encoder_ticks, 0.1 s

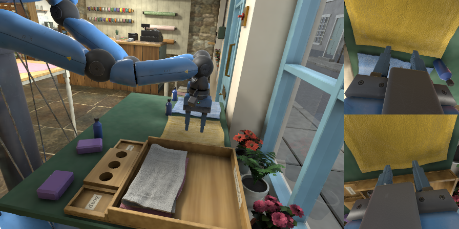R joints -18 60 37 0 -98 -72, 700 -10 850, -1 0 -100, 100 1 -1, 45. L joints -3 50 58 0 -108 -86, 694 185 848, 0 0 -100, -100 -2 0, 45. Torso joints 552. Base. Camera 703 -676 1189, -12 91 -40, 99 16 6
1840,2736,2470,2052,936,1223,45,2015,2616,2704,2048,822,1069,45,552,0,0,2048

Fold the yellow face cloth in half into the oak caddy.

1841,2737,2483,2051,921,1223,45,2015,2621,2713,2048,809,1069,45,536,0,0,2048
